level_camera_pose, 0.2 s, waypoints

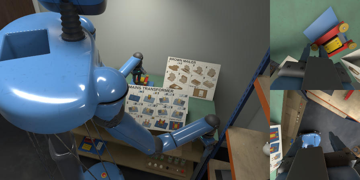R 409 939 608, 0 100 0, 38 0 -93, 94. L 51 969 1244, 0 100 0, 90 0 45, 33. Base. Camera 1936, 3 65 76, 100 -4 0
R602735402500600500538500407094 L513742561500600500590500545033 B500500500

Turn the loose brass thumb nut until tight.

L513742561500600500559500581033
